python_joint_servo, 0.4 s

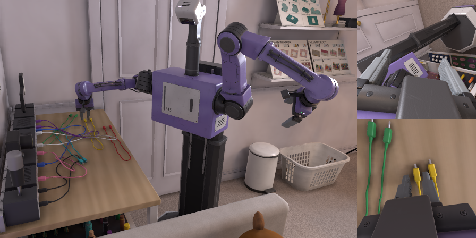R joints 108 139 70 121 -87 -121 147, 149 -645 33, -23 -34 -91, -83 55 1, 25. L joints 157 -6 -90 124 30 -119 63, 34 437 304, -47 -57 -67, 69 24 -69, 94. Torso joints 686. Base. Camera 1177 722 675, -77 -53 -36, -59 81 5
right.servo_j([1.891, 2.430, 1.221, 2.114, -1.523, -2.117, 2.574])
right.gripper.move(0.025)
left.servo_j([2.734, -0.097, -1.568, 2.169, 0.532, -2.071, 1.097])
left.gripper.move(0.094)
torso.move(0.686)
base.move(0.000, 0.000, 0.000)

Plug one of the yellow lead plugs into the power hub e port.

right.servo_j([1.881, 2.434, 1.194, 2.091, -1.576, -2.047, 2.530])
left.servo_j([2.734, -0.098, -1.569, 2.168, 0.533, -2.073, 1.098])
base.move(0.000, 0.000, 0.001)
